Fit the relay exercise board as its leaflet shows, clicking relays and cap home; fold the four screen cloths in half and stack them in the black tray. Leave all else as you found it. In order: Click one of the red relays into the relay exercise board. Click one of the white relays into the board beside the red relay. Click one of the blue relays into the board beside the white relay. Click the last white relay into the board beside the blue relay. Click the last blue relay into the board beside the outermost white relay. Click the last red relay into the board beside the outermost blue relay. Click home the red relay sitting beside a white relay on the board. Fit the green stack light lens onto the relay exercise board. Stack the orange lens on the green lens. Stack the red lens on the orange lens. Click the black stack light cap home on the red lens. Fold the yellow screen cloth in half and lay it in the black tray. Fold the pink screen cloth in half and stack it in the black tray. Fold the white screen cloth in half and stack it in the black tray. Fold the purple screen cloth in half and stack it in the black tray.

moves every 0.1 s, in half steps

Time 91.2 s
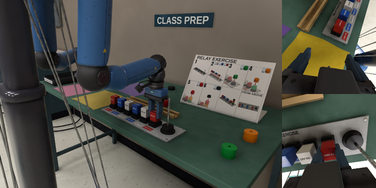C518 R517593465500600500569500428033e466532404 L443581540557574465448500414094e399532481

R500498500500500500513
hold
hold
hold
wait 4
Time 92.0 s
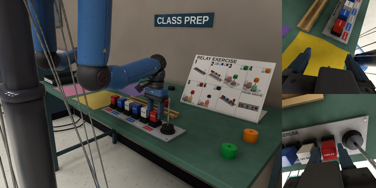C518 R517592465500600500569500428046e466532404 L443581540557574465448500414094e399532481

hold
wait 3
R500480500
R502458500
R514446511502500498500
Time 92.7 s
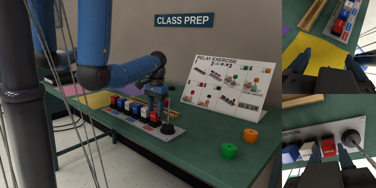C518 R518588465500600500569500428046e466532404 L443581540557574465448500414094e399532481

R534442523505500495504
R555454538508500491500
R574470548511502488508
R581482533513500488500
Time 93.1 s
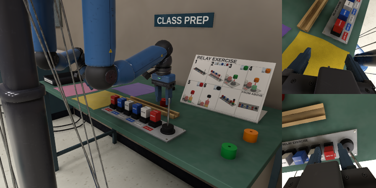C518 R529578472506600506569500428046e472533411 L443581540557574465448500414094e399532481

R580486509513496488511
R577492475511494488500
R576496451511492486503
R574498440513492486500
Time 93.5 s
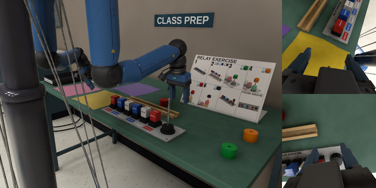C518 R546576469514598515572500431060e474533414 L443581540557574465448500414094e399532481

R574498438513492488504
R573500436511492488500
R569502433511492488503
R562504429511492488500
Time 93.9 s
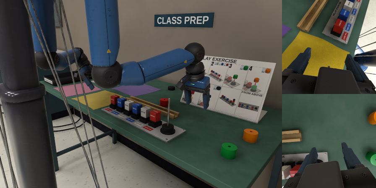C518 R562576455521594526576501436067e475533415 L443581540557574465448500414094e399532481

R553506425513492488500
R541510421513492488500
R534514415513492488503
R528516414515492489500
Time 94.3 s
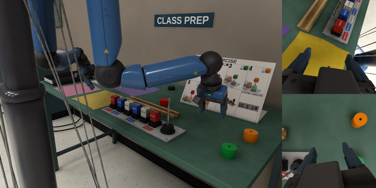C518 R572578437526589537581501441070e477533415 L443581540557574465448500414094e399532481

R527516412515492489500
R525516411515492489500
R522518415513492488500
R517514430510494492500
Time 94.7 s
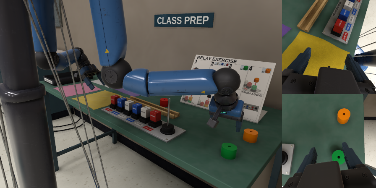C518 R578582418531581549584500446070e483532412 L443581540557574465448500414094e399532481

R513508450507496495503
R505504475503498496500
R502502492
hold
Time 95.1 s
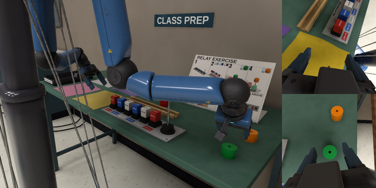C518 R579583411532579552585500448070e487532410 L443581540557574465448500414094e399532481

R500498502500502500503
hold
R500500500500500500500
hold
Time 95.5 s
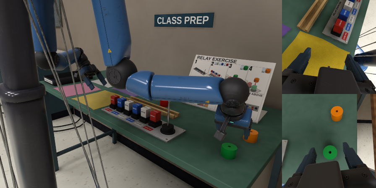C518 R579583411533579552585500447073e486532410 L443581540557574465448500414094e399532481

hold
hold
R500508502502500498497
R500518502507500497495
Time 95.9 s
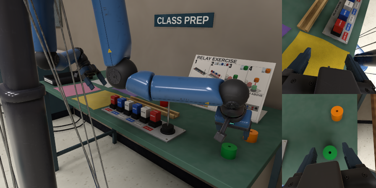C518 R579585412533578553585500448068e486532410 L443581540557574465448500414094e399532481

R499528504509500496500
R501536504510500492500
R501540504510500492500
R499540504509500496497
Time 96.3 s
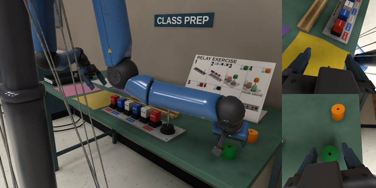C518 R580593413537572559585500448065e487532410 L443581540557574465448500414094e399532481

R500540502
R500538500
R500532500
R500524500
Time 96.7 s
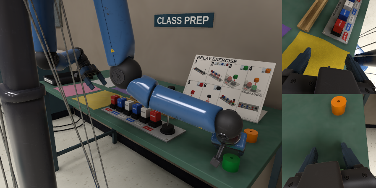C518 R580601413537571560585500448065e489531408 L443581540557574465448500414094e399532481

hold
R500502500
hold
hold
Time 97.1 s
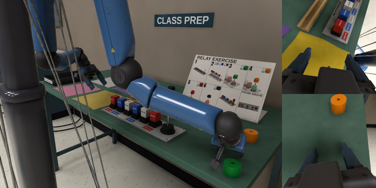C518 R580602413537571560585500448065e490531408 L443581540557574465448500414094e399532481

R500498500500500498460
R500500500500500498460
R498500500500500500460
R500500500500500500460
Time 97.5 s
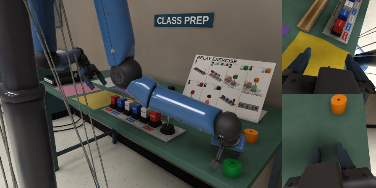C518 R579602413537571560585500448038e490531408 L443581540557574465448500414094e399532481

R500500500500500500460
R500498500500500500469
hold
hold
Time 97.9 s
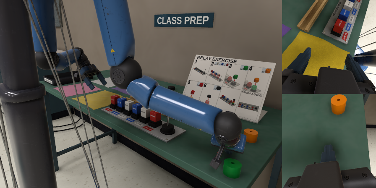C518 R580601413537571560585500448000e490531408 L443581540557574465448500414094e399532481

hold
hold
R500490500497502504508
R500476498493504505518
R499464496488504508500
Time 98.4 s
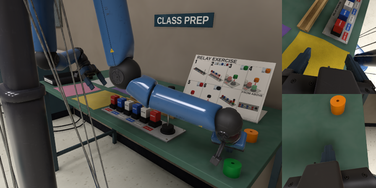C518 R580599413537573558584500446000e488532409 L443581540557574465448500414094e399532481

R497456495486506509528
R496458491483506511500
R494468482485508511521
R494478472487510512500
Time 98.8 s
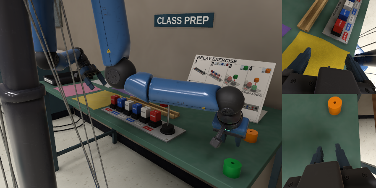C518 R579590410533582547582500442038e485532411 L443581540557574465448500414094e399532481

R491488465487510512508
R490492461485508511500
R488494461485508511508
R488492461487510512500
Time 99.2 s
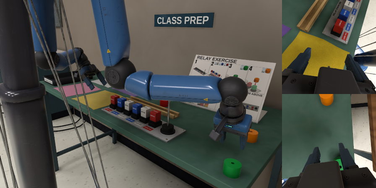C518 R576588402529589536577500437054e485532411 L443581540557574465448500414094e399532481

R488492461487510512509
R488494459485510511500
R488496461485510513508
R487500463487510514500
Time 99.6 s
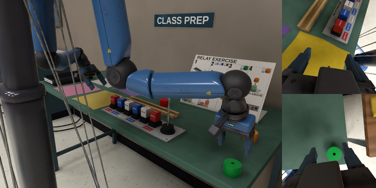C518 R574587393523594524572500430071e487532410 L443581540557574465448500414094e399532481

R490506469488508510500
R494522478492506507500
R496538489
R499546496
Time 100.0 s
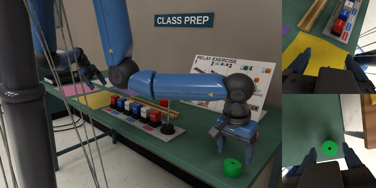C518 R572592388519597518569500427071e488532409 L443581540557574465448500414094e399532481

R498550500
R500542500
R500530500
R500514500
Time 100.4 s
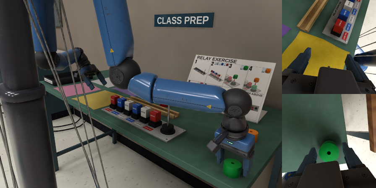C518 R572601388519597518569500427071e489532409 L443581540557574465448500414094e399532481

R498504500
hold
hold
R500500500500500500497
hold
